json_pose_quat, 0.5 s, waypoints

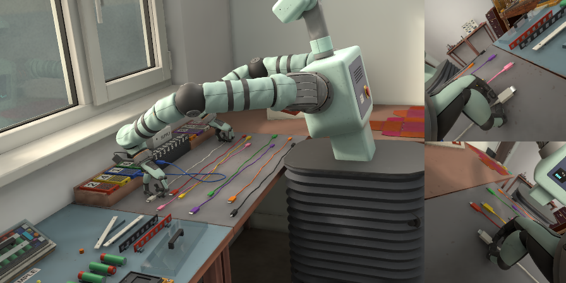R 516 -140 -3, 1 -17 -99, -100 0 -1, 0, tips 14 32 90, 16 43 91, 5 38 54. L 514 409 -2, 2 17 -98, 100 0 2, 9, tips 15 -24 91, 14 -55 92, 5 -37 62. Base. Camera -238 1489 573, 43 -85 -30, -90 -42 -8
{"right": {"position": [0.516, -0.140, -0.003], "rotation": [0.056, 0.704, -0.705, 0.065], "gripper": 0.000, "thumb": [0.014, 0.032, 0.090], "index": [0.016, 0.043, 0.091], "middle": [0.005, 0.038, 0.054]}, "left": {"position": [0.514, 0.409, -0.002], "rotation": [0.056, -0.702, -0.706, -0.067], "gripper": 0.009, "thumb": [0.015, -0.024, 0.091], "index": [0.014, -0.055, 0.092], "middle": [0.005, -0.037, 0.062]}, "base": [0.000, 0.000, 0.000]}

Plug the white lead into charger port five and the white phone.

{"right": {"position": [0.517, -0.139, -0.005], "rotation": [0.057, 0.705, -0.704, 0.065], "thumb": [0.019, 0.057, 0.070], "index": [0.022, 0.020, 0.069]}, "left": {"position": [0.514, 0.410, -0.002], "rotation": [0.055, -0.703, -0.706, -0.068], "gripper": 0.000, "thumb": [0.018, -0.052, 0.074], "index": [0.020, -0.029, 0.074], "middle": [0.005, -0.037, 0.059]}}
